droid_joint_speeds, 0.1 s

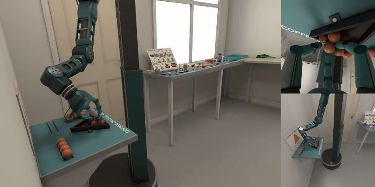R joints -67 20 64 45 -86 141, 99 347 56, -47 -38 -79, 46 -88 15, 34, tips 0 -26 153, 26 15 152, -18 10 152. Torso joints 837. Base. Camera 42 1058 356, -19 -94 -29, -97 22 -6

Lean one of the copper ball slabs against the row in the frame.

[0.03, 0.03, 0.14, -0.01, -0.14, 0.10, 0.77, 0.000, 0.000, 0.000, 0.000, 0.000, 0.000, 0.000, 0.000, 0.000, 0.000, 0.000, 0.000, 0.00]
